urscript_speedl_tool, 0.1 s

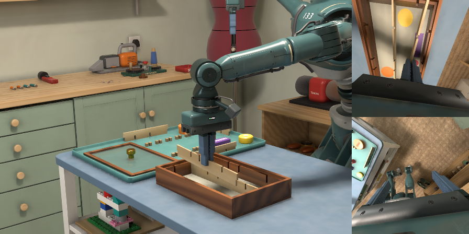R 207 173 2057, 0 100 0, 7 0 100, 110. L 61 407 1226, 0 100 0, -87 0 -49, 3. Base. Camera 495, -1 24 97, 100 3 0

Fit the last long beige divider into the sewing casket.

speedl(in_tool([0.000, 0.000, 0.000, 0.00, 0.00, 0.00]), a=5) # right
rq_move(0) # right
speedl(in_tool([0.029, 0.000, 0.021, 0.01, -0.01, -0.24]), a=5) # left
rq_move(254) # left
set_base([0.000, 0.000, 0.00])
